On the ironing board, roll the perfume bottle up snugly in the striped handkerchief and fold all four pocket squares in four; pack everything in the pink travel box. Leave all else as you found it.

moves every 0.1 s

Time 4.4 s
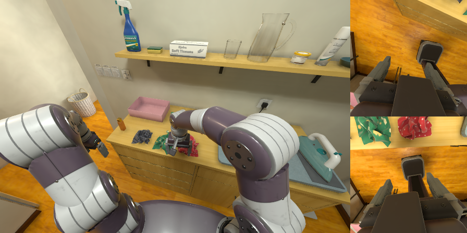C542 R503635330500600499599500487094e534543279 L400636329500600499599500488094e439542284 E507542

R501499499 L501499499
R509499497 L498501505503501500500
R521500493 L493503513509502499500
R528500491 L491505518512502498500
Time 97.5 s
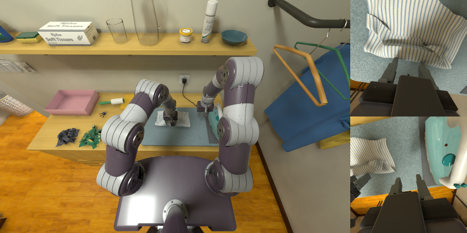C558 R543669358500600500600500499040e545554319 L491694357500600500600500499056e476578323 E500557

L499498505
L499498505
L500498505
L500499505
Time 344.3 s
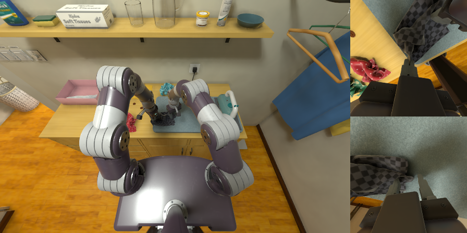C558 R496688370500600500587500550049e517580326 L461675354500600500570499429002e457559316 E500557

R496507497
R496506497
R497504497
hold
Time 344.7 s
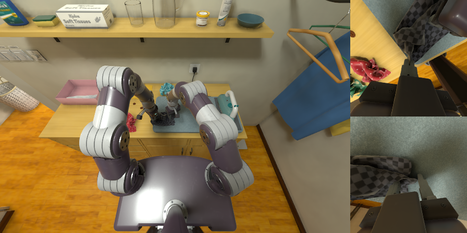C558 R494691369500600500587500550049e516582326 L462675354500600500570499429002e457559316 E500557

hold
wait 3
R501501500
R501502499
R501503499
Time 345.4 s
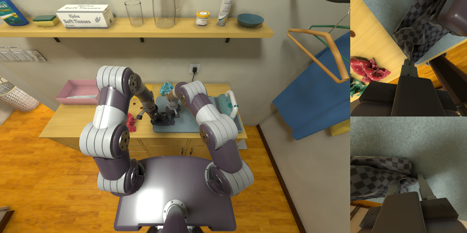C558 R495691369500600500587500550049e516583326 L462675354500600500570499429002e457559316 E500557

R501503499500500500492
hold
R502502500500500499484
R503502501
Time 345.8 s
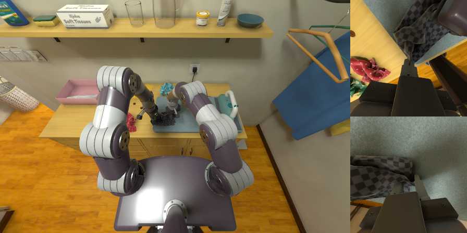C558 R495691370500600500587500550032e516583327 L462675355500600500570499429002e457559317 E500557

R504503501501500500490
R504503500501500500490
R504502499500500499492
R504502500
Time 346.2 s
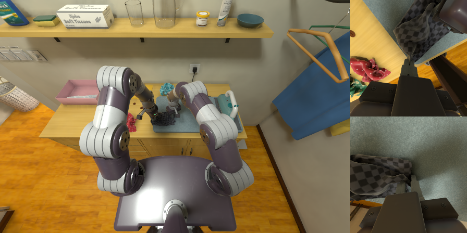C558 R495691370500600500587500550016e516583327 L462675355500600500570499429002e457559317 E500557

R503502500500500499492
R503503500
R503503499501500500494
R504502499500500500494
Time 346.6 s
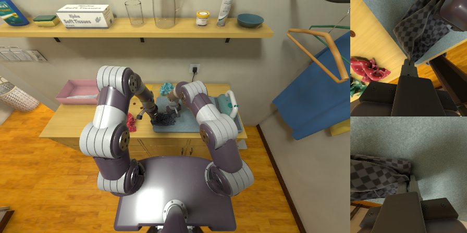C558 R496691371500600500587500550011e517583327 L462675355500600500570499429002e457559317 E500557

R504502500500500499494
R503503500
hold
hold
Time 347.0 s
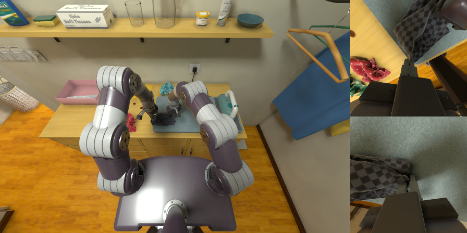C558 R496691371500600500587500550011e517583328 L462675355500600500570499429002e457559317 E500557

hold
R502503498500500500500
hold
hold
R504490498500495499500 L501493498501504500500
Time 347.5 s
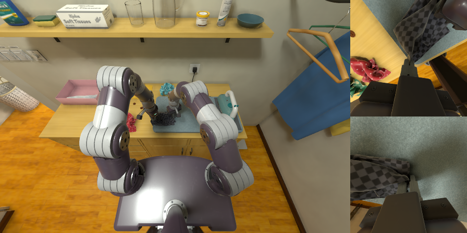C558 R496691371499600500587500550011e517583327 L462675355500600500570499429002e457559317 E500557

R507477497500490499500 L503487498501508501500
R508469496500488499500 L504483497500510501500
R508469495500489499500 L504483496500510500500
R508471494499489500500 L504483497500510500500
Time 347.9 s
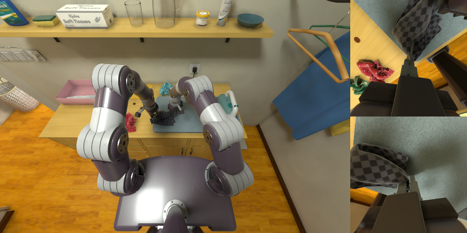C558 R499680369500600501578499563010e519574324 L462669354500600500560500420002e457555313 E500557

R508472494499488500500 L505483497500510500500
R509473493499488499500 L506483496500510500500
R509473492500488499500 L507482495500510500500
R510474490500488500500 L508481494500509500500
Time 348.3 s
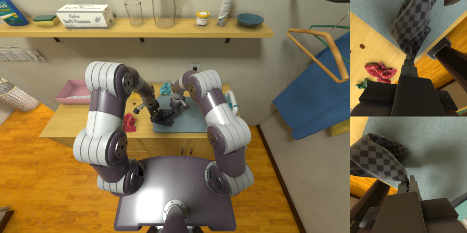C558 R502669367500600500565499576010e522565319 L465662352500600501548501412002e458551308 E500557

R511474488499489500500 L508480492500509500500
R511476487499489499500 L509481491500509500500
R510476486500489499500 L509481492500509500500
R511476485500488500500 L509480491499510500500
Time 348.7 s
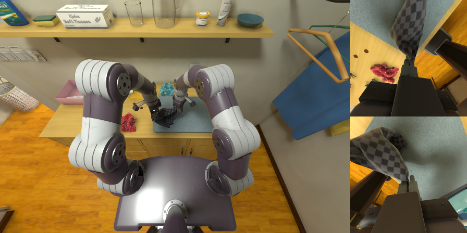C558 R507658362501600501552499586009e526556312 L468654350500600501535501406002e459546302 E500557

R511477484499488500500 L510481491499510500500
R511478484499489499500 L510481491500509500500
R511478484499489499500 L509481491500509500500
R511479483499488500500 L508482490500508500500
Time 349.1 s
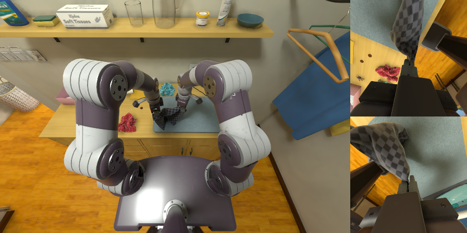C558 R511649356501600500536500593008e530548304 L472646346500600501522501402002e460542295 E500557

R510479483500488500500 L507483491500507500500
R510479482500489500500 L507483491500507500500
R510480481499489499500 L507483491499507500500
R511480480499488499500 L507483491499507500500
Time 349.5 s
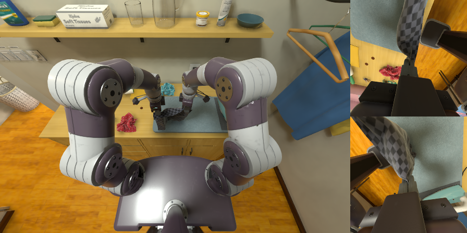C558 R516640348500600500519500598006e534542295 L475638343500600501511501401002e459539289 E500557

R511481480500488500500 L507484491500507500500
R510481479499489500500 L506485490500507500500
R509483479499489499500 L506486490500506500500
R506489486 L504491494500504500500
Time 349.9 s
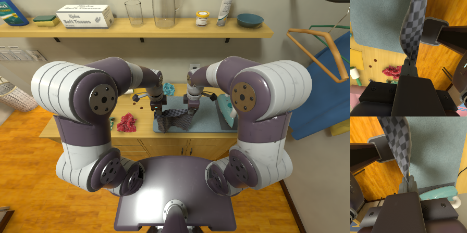C558 R520633340500600501502499600006e538537285 L478632339500600501501501400002e459537284 E500557

R502496494499498500500 L501496498
hold
hold
hold
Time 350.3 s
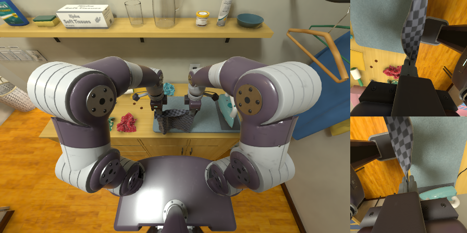C558 R521632339500600500500500600006e539537284 L478631339500600501500501400002e459536283 E500557

hold
hold
L501500498
hold
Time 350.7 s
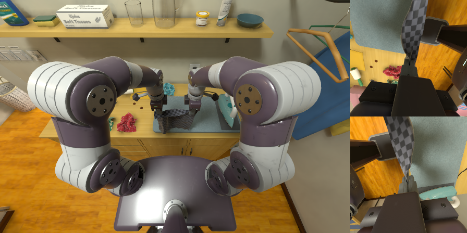C558 R521632339500600500500500600006e539537284 L478631339500600501500501400002e459536284 E500557

hold
hold
hold
hold
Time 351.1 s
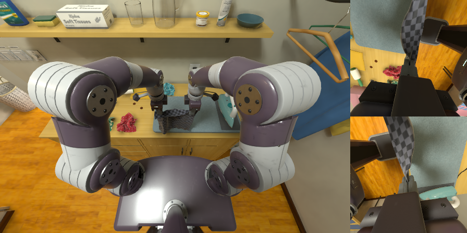C558 R521632339500600500500500600006e539537284 L478631339500600501500501400002e459536284 E500557

hold
hold
hold
hold
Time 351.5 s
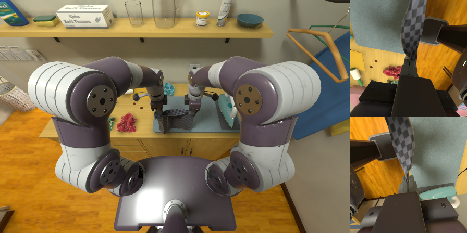C558 R521632339500600500500500600006e539537284 L478631339500600501500501400002e459536284 E500557

hold
hold
hold
hold
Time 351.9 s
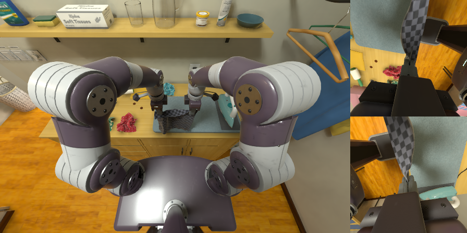C558 R521632339500600500500500600006e539537284 L478631339500600501500501400002e459536284 E500557

hold
hold
hold
hold
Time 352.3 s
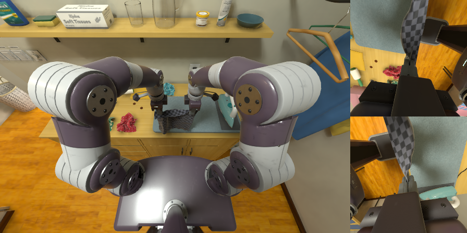C558 R521632339500600500500500600006e539537284 L478631339500600501500501400002e459536284 E500557

hold
hold
hold
hold
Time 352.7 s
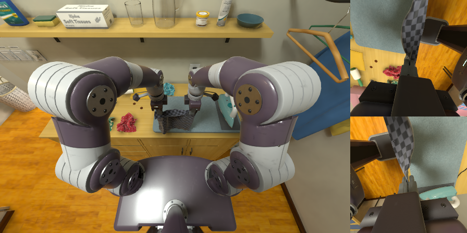C558 R521632339500600500500500600006e539537284 L478631339500600501500501400002e459536284 E500557

hold
hold
hold
hold
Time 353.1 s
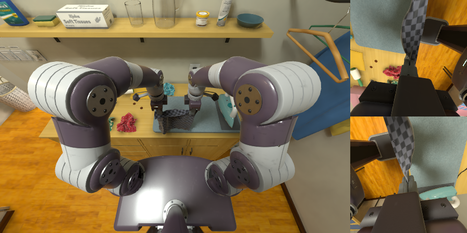C558 R521632339500600500500500600006e539537284 L478631339500600501500501400002e459536284 E500557

hold
hold
hold
hold
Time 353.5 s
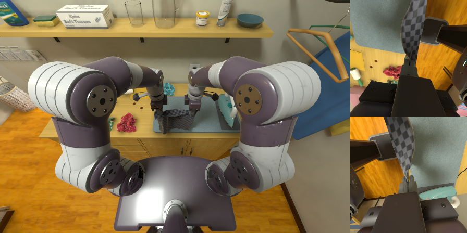C558 R521632339500600500500500600006e539537284 L478631339500600501500501400002e459536284 E500557

hold
hold
hold
hold
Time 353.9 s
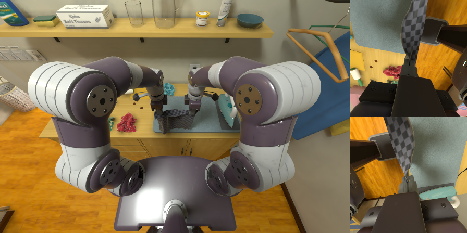C558 R521632339500600500500500600006e539537284 L478631339500600501500501400002e459536284 E500557

hold
hold
R502499492 L498499492
R504499485 L496499485
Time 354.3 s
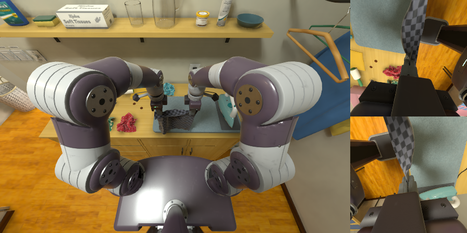C558 R521632338500600500500500600006e539536283 L478631338500600501500501400002e459536282 E500557

R504500482 L495500482499500500500
R503500483 L496501483
R503500487500499500500 L497501487
R502501490 L498502491
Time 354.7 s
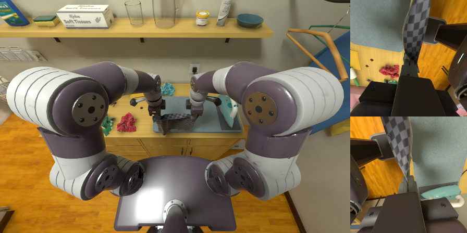C558 R522632332500600500500500600006e540535278 L476632332500600500500500400002e457535278 E500557

R501505493500500500500 L498506493
R500510495 L498510494
R500517495 L499517495
R500524495 L499524496
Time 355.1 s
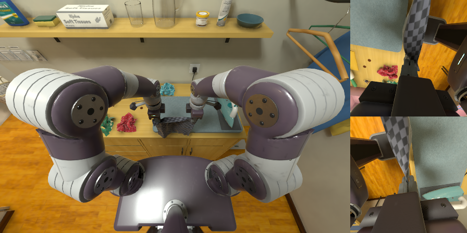C558 R523637329500600500500500600006e540536279 L476637329500600500500500400002e457536279 E500557

R500530497 L499530497
R500536497 L499536497
R500541498 L500541498
R500541498 L500541498
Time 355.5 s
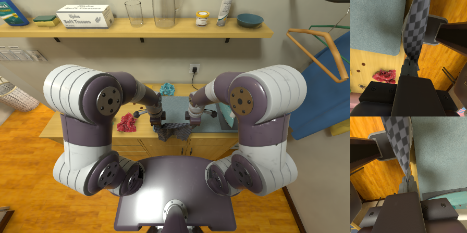C558 R523652328501600500500500600006e537540288 L476652328500600499500499400002e461540288 E500557

R500525499 L499525498
R500508498 L499508498
R500500498501500501500 L500500498
hold
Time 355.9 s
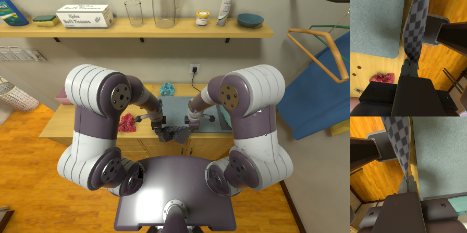C558 R523659328500600500500500600006e535543292 L475659328500600500500500400002e462543292 E500557

hold
hold
hold
L499500500
